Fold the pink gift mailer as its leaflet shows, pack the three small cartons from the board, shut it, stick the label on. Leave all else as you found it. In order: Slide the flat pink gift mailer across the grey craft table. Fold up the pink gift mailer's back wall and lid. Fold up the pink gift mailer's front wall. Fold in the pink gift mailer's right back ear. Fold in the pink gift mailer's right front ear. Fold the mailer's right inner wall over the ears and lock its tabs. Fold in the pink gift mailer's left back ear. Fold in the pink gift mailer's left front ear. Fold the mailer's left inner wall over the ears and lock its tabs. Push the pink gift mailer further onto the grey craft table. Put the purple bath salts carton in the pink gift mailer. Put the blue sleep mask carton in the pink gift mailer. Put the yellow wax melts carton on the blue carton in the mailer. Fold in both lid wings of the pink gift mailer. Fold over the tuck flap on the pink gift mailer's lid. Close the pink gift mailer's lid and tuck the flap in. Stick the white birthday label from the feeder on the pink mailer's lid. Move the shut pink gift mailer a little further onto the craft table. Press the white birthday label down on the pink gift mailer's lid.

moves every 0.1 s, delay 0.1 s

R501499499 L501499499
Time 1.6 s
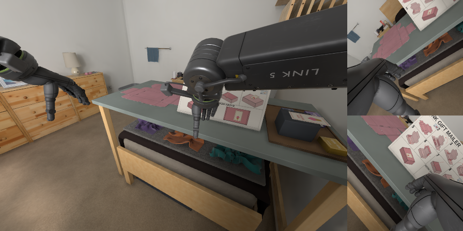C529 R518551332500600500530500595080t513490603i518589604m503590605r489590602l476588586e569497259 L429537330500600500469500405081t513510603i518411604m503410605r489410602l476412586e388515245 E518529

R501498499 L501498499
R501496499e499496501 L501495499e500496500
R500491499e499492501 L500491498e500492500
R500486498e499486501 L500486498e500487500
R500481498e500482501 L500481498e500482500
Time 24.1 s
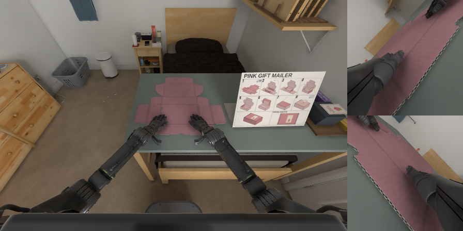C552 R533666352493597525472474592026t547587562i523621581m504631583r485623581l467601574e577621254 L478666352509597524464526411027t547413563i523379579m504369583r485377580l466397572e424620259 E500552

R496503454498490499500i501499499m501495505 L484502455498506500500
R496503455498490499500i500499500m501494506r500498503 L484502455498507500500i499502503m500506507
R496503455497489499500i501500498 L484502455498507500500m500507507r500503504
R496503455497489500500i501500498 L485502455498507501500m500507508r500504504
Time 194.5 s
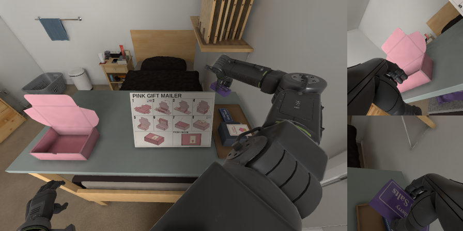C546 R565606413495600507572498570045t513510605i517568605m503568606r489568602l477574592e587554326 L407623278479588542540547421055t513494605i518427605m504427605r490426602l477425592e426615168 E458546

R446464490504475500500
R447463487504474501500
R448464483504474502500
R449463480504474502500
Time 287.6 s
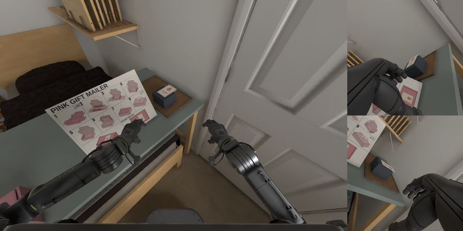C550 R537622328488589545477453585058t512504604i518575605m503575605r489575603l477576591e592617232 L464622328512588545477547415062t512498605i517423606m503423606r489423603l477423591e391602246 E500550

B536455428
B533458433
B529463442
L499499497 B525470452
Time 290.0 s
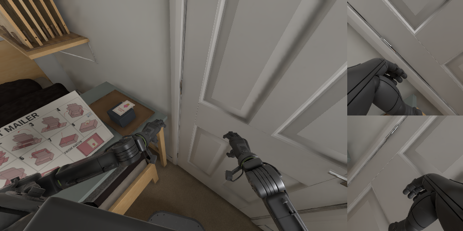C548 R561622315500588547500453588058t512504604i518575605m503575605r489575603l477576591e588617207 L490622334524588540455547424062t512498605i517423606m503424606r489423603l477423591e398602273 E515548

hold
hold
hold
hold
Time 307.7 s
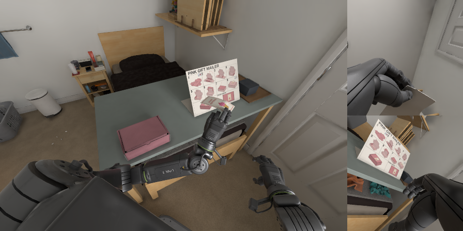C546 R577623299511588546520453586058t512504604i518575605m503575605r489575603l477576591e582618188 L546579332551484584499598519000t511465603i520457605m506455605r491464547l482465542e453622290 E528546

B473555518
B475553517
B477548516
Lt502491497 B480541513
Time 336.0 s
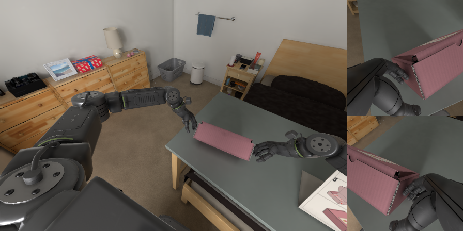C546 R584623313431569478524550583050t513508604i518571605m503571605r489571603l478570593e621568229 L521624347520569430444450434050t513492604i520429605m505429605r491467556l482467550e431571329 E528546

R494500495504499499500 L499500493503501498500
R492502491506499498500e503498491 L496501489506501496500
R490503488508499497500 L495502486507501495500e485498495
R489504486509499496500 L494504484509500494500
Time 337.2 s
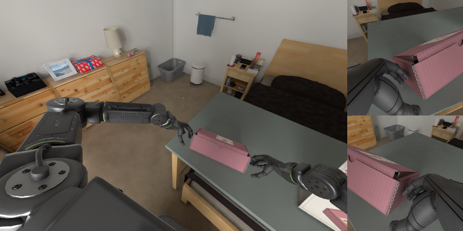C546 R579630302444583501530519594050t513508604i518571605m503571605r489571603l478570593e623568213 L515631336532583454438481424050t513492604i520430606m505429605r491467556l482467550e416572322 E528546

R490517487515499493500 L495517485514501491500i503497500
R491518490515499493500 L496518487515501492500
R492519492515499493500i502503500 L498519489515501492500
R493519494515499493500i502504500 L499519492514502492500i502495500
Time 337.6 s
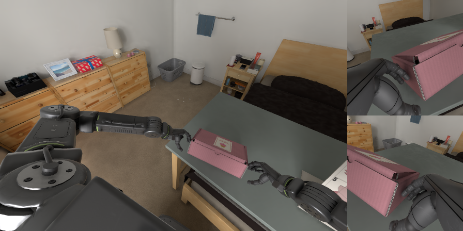C546 R577636299451586515530501595049t513508604i518569606m503571605r489571603l478570593e622573207 L513637333540586468437499422049t513492604i520431606m505429605r491467556l482467550e411575317 E528546

R494520496514499493500 L500519493513502492500
R495519497514499493500i502505500 L500519494513501492500
R496519497513499494500 L500519495513501492500
R496518498512499494500i503506499 L501518496512501493500i503495499
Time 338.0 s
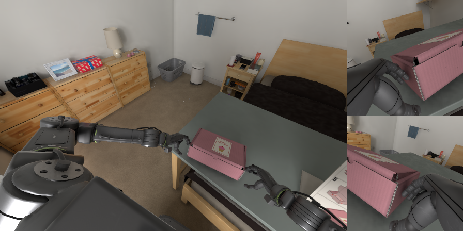C546 R576643298458587528529484594049t513508604i517569606m503571605r489571603l478570593e619580202 L513643332547586480438516424050t513492604i519430606m505429605r491467556l482467550e409582312 E528546

R496517498511499495500 L501517496511501494500
R497516499510499495500 L501516496510501494500
R497514499509499496500 L501514497509501495500i504495500
R497511499507499497500 L501511497
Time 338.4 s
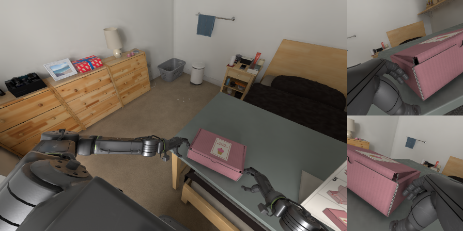C546 R576648298464585538528471592050t513508604i517571605m503571605r489571603l478570593e615589197 L513649332552585491439530427050t513492604i519430605m505429605r491467556l482467550e408591305 E528546

R497506499504499498500 L501506498504501498500
R499503499 L499503499
R502500497i503504501 L496500501
R508492494499498498500i503504501 L490496504501500500500
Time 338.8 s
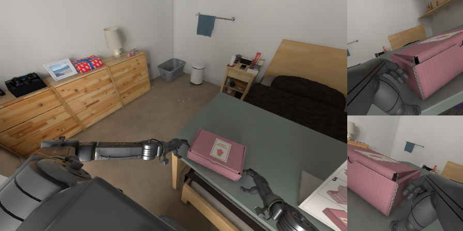C546 R576651298465584542527466590050t513508604i518571605m503571605r489571603l478570593e611593195 L513651332554584494439534428050t513492604i520429605m505429605r491467556l482467550e407595301 E528546

R516478491497496495500 L483488508502500501500
R519464491494494491500i500499500 L480479510505498503500i499500500
R515453494490491487500i498497500 L484469508510497505500i497503500e486476505
R505451499488490485500i497496500 L490463505513495508500i497504500
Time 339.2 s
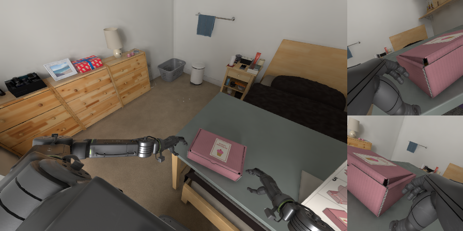C546 R581644296469588537521468593052t513508604i520574606m503571605r489571603l478570593e616585195 L508647335553585497440535429052t513492604i522426605m505429605r491467556l482467550e404592301 E528546

R494455504486489484500 L494459503515494509500
R480466510486488483500e512474537 L496459502516494509500
R465479517486487483500 L496458501516494509500
R455489523486486482500 L496459501516494509500
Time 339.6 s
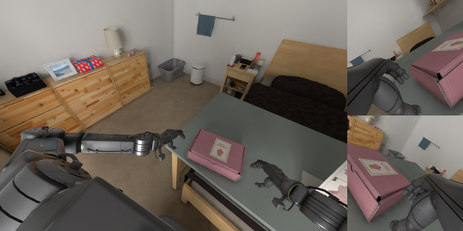C546 R579630298482596521504480598050t513508604i517571606m503571605r489571603l478570593e622571202 L506634337544589515440541431050t513492604i520429605m505429605r491467556l482467550e401584303 E528546

R449496527486487482500 L496458502516494510500
R446498528487487482500 L497466501514496508500
R444499529487487482500 L498478500509497505500
R453499523490489485500e474501573
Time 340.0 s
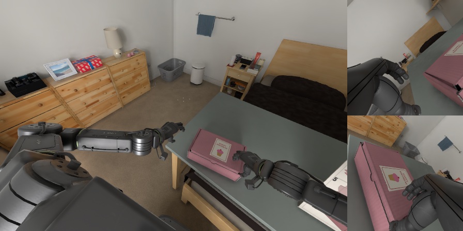C546 R563629306500600504487496599050t513508604i517571606m503571605r489571603l477570593e621573225 L504622338533589532440546435050t513492604i520429605m505429605r491467556l482467550e401581304 E528546

R470499514494493490500
hold
hold
hold
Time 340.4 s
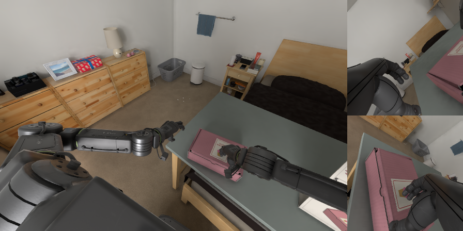C546 R554629310512599497479505598050t513508604i517571606m503571605r489571603l478570593e615573243 L504620338532588535440547435050t513492604i520429605m505429605r491467556l482467550e401581304 E528546

hold
hold
hold
hold
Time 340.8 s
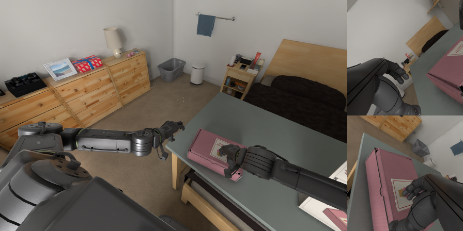C546 R554629310512599497479505598050t513508604i517571606m503571605r489571603l478570593e614573244 L504620338532588535440547435050t513492604i520429605m505429605r491467556l482467550e401581304 E528546

R500499499 L501500499
hold
hold
hold
R502503501500492500500 L500499499
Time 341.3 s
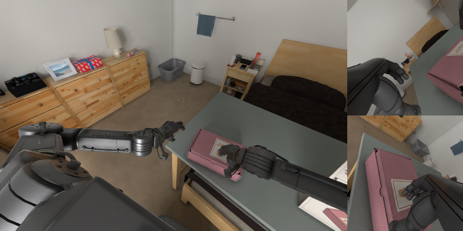C546 R554629310512599497479505598050t513508604i517571606m503571605r489571603l478570593e614573244 L504620338532588535440547435050t513492604i520429605m505429605r491467556l482467550e401582304 E528546

R505506503500484500500
R508508504500478500500
R509508504500476500500
R509509504500475500500
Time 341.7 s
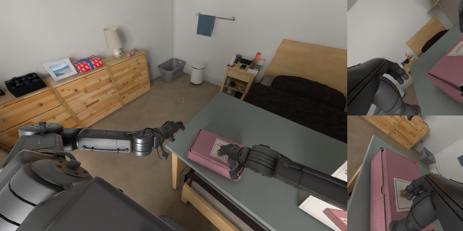C546 R556631312512599499463506593050t513508604i517571606m503571605r489571603l478570593e615572243 L504620338532588535440547435050t513492604i520429605m505429605r491467556l482467550e401582304 E528546

R509509504501476500500
R506508503501483501500
R503507501
R501506500
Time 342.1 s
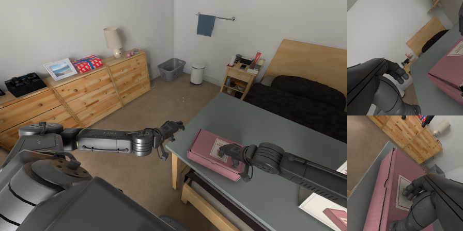C546 R558634313512599502442505581050t513508604i517571606m503571605r489571603l478570593e616569241 L504620338532588535440547435050t513492604i520429605m505429605r491467556l482467550e401582304 E528546

R501507499500499500500
R500507499
R500507499
R500505499
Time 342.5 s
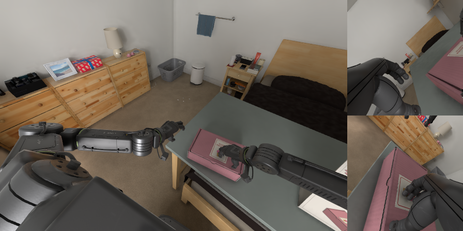C546 R558636314511599502440505580050t513508604i517570606m503571605r489571603l478570593e616570241 L504620338532588535440547435050t513492604i520429605m505429605r491467556l482467550e401582305 E528546

hold
Ri501501499
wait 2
R500502499499500501500
R500503499497500503500
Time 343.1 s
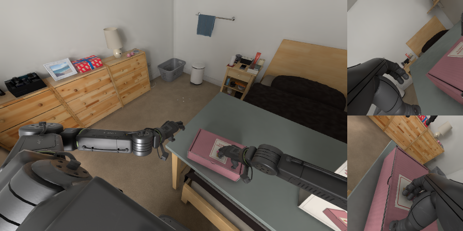C546 R558637313511599502440505580050t513508604i518571605m503571605r489571603l477571593e616571241 L504620338532588535440547435050t513492604i520429605m505429605r491467556l482467550e401582304 E528546

R500504499497500504500i500500501
R501504500496501504500
hold
R501502499498500502500
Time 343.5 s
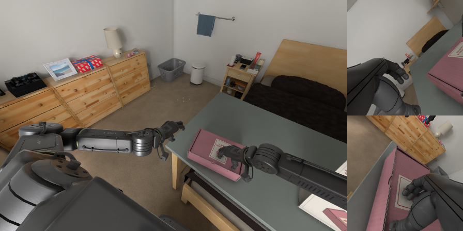C546 R558638314508600499440505580050t513508604i518570605m503570605r489571603l477571593e616571242 L504620338532588535440547435050t513492604i520429605m505429605r491467556l482467550e401582304 E528546

hold
R500502499500500500500
R500502499
hold
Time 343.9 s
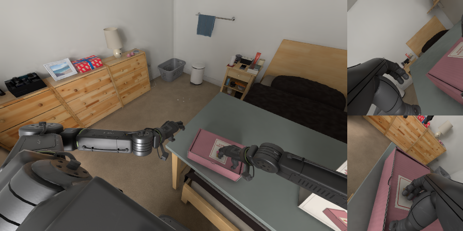C546 R558638314505600498440505580050t513508604i518570605m503570605r489571603l477571593e616571242 L504620338532588535440547435050t513492604i520429605m505429605r491467556l482467550e401582305 E528546

Ri499501500m500501500
R499499499
R497493500e499494505
R492490503i500502500
R485490506i500501500
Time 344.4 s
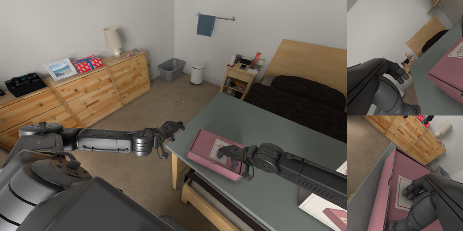C546 R558638314506600498440505580050t513508604i517570605m503571605r489571603l477571593e616570242 L504620338532588535440547435050t513492604i520429605m505429605r491467556l482467550e401582305 E528546

R483498506i501500500
R484507506
R490511503
hold
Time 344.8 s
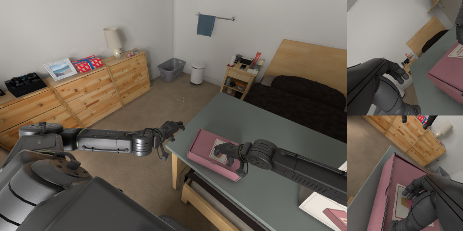C546 R553637316506600498441505580050t513508604i518571605m503571605r489571603l477571593e614570246 L504620338532588535440547435050t513492604i520429605m505429605r491467556l482467550e401582304 E528546

R498504499
hold
R501499500
R503493501
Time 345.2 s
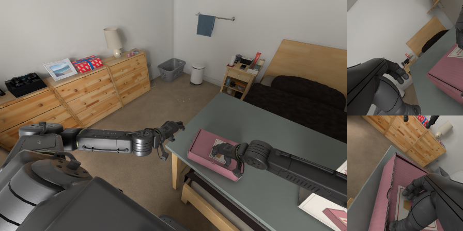C546 R552638317506600499441504580050t513508604i517570605m503571605r489571603l477571593e613572247 L504621338532588535440547435050t513492604i520429605m505429605r491467556l482467550e401582305 E528546

R508490504
R513490507
R518494508
R521497510
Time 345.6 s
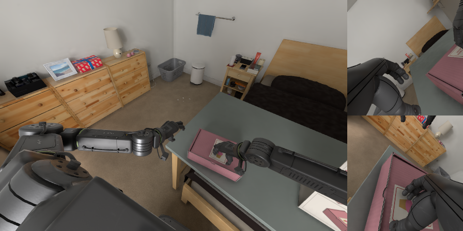C546 R554636318506600498440505580050t513508604i518571605m503571605r489571603l477571593e613570247 L504621338532588534440547435050t513492604i520429605m505429605r491467556l482467550e401582304 E528546

R519502509
R514509507
R509511504
R504508502
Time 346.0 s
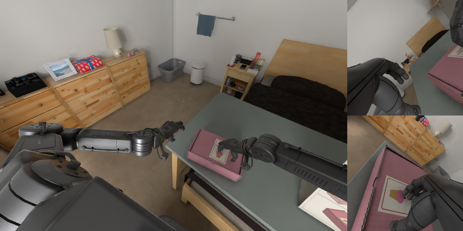C546 R560637321506600498441505580050t513508604i518571605m503571605r489571603l477571593e614569246 L504620338532588535440547435050t513492604i520429605m505429605r491467556l482467550e401582304 E528546

R502503500500500500500
Ri499500500
R501499500
R501493502
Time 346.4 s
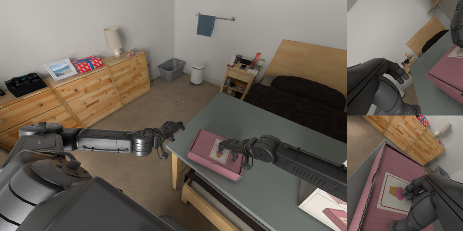C546 R561638322506600499440504580050t513508604i518571605m503571605r489571603l477571593e614570247 L504621338532588535440547435050t513492604i520429605m505429605r491467556l482467550e401582305 E528546

R501490507i499500500
R500491514e495493512 L500499499
R499494518
R499498521l499502499
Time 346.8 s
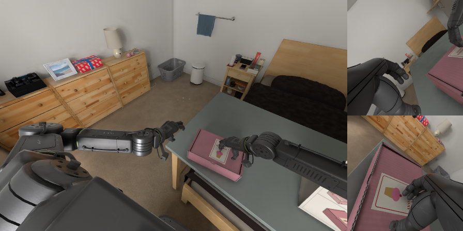C546 R561636324506600498441505580050t513508604i517570605m503571605r489571603l477571593e613569248 L504620338532588535440547435050t513492604i520429605m505429605r491467556l482467550e401582304 E528546

R500502520
R500508516
R500510510l500502499
Rl500502499
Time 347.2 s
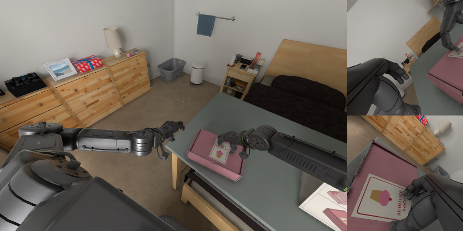C546 R561636331506600498440505580050t513508604i517570605m503571605r489571603l477570593e610569253 L504620338532588535440547435050t513492604i520429605m505429605r491467556l482467550e401581304 E528546

Rl499503499
Rl499503499
Ri500502500
hold
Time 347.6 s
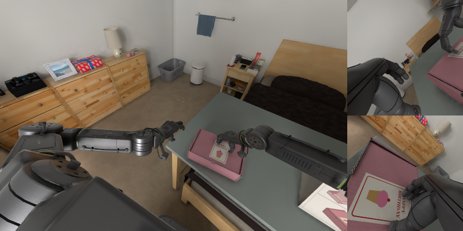C546 R561638332506600498440505580049t513508604i518569605m503570605r489571603l478570593e609570254 L504620338532588535440547435050t513492604i520429605m505429605r491467556l482467550e401582305 E528546

hold
Rm500501501
R501502498i500503501
R502496497
R505491496i500504501
R510491494i500503500
R515493490i500500499
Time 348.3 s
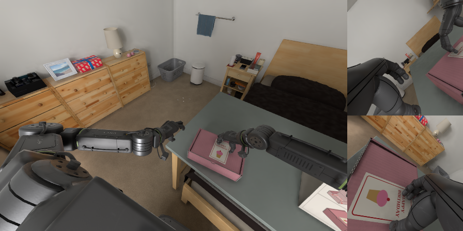C546 R562636332506600498440505580051t513508604i518572606m503571606r489571603l478570593e610569253 L504620338532588534440547435050t513492604i520429605m505429605r491467556l482467550e401581304 E528546

R519497488i500498499
R520500487
R517506490
R512510492
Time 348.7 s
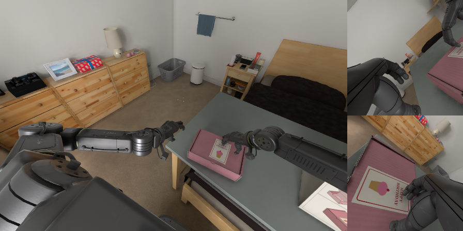C546 R567635329506600498440505580051t513508604i518571605m503571606r489571603l477570593e613568249 L504620338532588535440547435050t513492604i520429605m505429605r491467556l482467550e401581304 E528546

R506510495
R503506497
Rm500499500
R501502498
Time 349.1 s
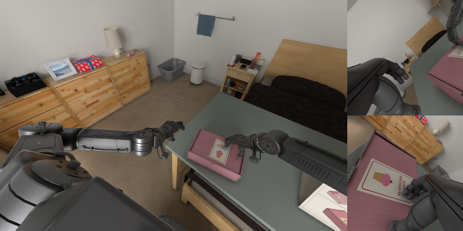C546 R570638327506600499440505580051t513508604i518571605m504572605r489571603l477570593e614569247 L504620338532588535440547435050t513492604i520429605m505429605r491467556l482467550e401581305 E528546

R500497496e501494501
R499491494
R495490488m500498500
R491492483
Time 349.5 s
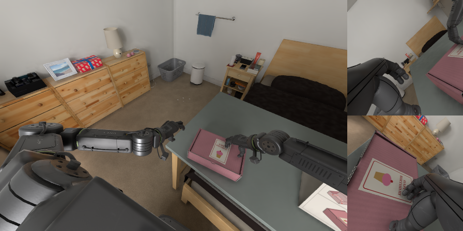C546 R570637326506600498440505580050t513508604i518571605m504571605r489571603l477570593e614568247 L504620338532588534440547435050t513492604i520429605m505429605r491467556l482467550e401581304 E528546

R489497479m500500499
R488499478m500501500
R488500478m500501500
R488500478
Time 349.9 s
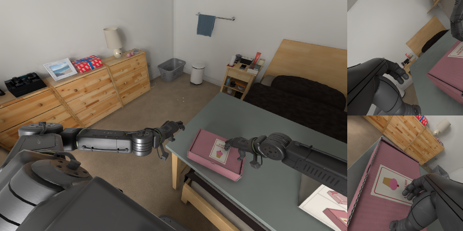C546 R567635321506600498441505580050t513508604i518571605m504570605r489571603l477570593e616567244 L504620338532588535440547435050t513492604i520429605m505429605r491467556l482467550e401581304 E528546

R489500478
R489501479
R491506483
R493511487
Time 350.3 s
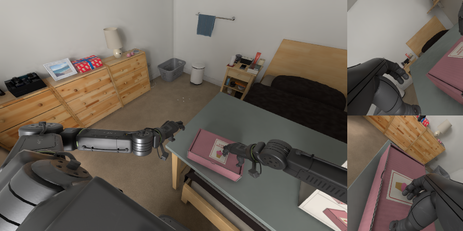C546 R563636314506600498441505580050t513508604i518571605m504571605r489571603l477571593e617568240 L504620338532588535440547435050t513492604i520429605m505429605r491467556l482467550e401581304 E528546

R496511493
hold
hold
R500502498
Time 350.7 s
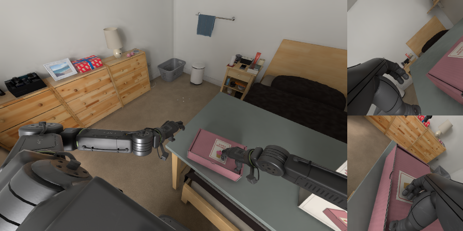C546 R561638312506600498441505580050t513508604i518570605m503570605r489571603l477571593e617570239 L504620338532588535440547435050t513492604i520429605m505429605r491467556l482467550e401581305 E528546

hold
Ri500500501
hold
Rm500500501
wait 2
R502486497501502500500i501501500
R506472495503505500500
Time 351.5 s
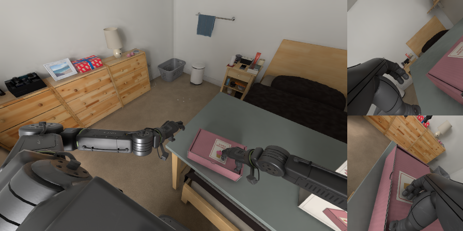C546 R561638312505600499440504580050t513508604i517570606m503571605r489571603l477571593e618570239 L504620338532588535440547435050t513492604i520429605m505429605r491467556l482467550e401582305 E528546

R511467491506510501500
R514473487509515502500
R517482485511518503500
R519488485513520504500
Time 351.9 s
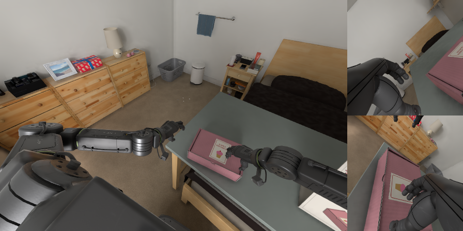C546 R564630309505600504448499586050t513508604i518571606m503571606r489571603l477571593e620567232 L504620338532588534440547435050t513492604i520429605m505429605r491467556l482467550e401581304 E528546

R519491485513520504500
R519492485513520504500
R519492484513520503500
R519492484513520503500
